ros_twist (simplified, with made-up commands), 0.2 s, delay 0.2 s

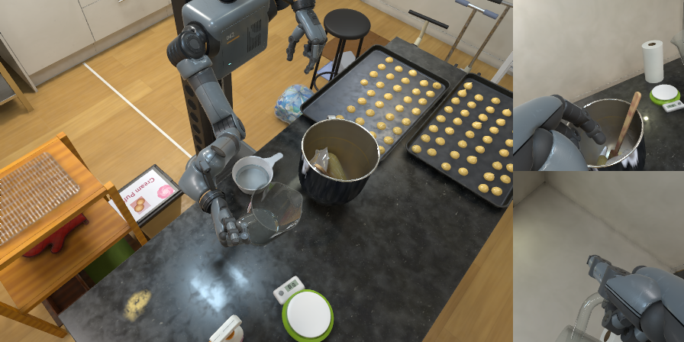R 699 -520 376, 87 48 8, 49 -87 -4, 0, tips 67 95 79, 25 43 64, 6 44 58, -14 43 50. L 433 -79 429, 0 -34 -94, -100 1 0, 35, tips 17 -11 124, 27 -81 125, 6 -44 74, -13 -40 67. Camera 902 -769 1111, -37 41 -83, 72 69 2

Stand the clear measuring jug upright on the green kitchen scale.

right_twist: {linear: {x: 0.172, y: -0.012, z: -0.051}, angular: {x: 0.04, y: -0.05, z: -0.58}}
right_gripper: {position: 0.000}
right_thumb: {thumb_x: 0.000, thumb_y: 0.000, thumb_z: 0.000}
right_index: {index_x: 0.000, index_y: 0.000, index_z: 0.000}
right_middle: {middle_x: 0.000, middle_y: 0.000, middle_z: 0.000}
right_ring: {ring_x: 0.000, ring_y: 0.000, ring_z: 0.000}
left_twist: {linear: {x: 0.000, y: 0.000, z: 0.000}, angular: {x: 0.00, y: 0.00, z: 0.00}}
left_gripper: {position: 0.035}
left_thumb: {thumb_x: 0.000, thumb_y: 0.000, thumb_z: 0.000}
left_index: {index_x: 0.000, index_y: 0.000, index_z: 0.000}
left_middle: {middle_x: 0.000, middle_y: 0.000, middle_z: 0.000}
left_ring: {ring_x: 0.000, ring_y: 0.000, ring_z: 0.000}
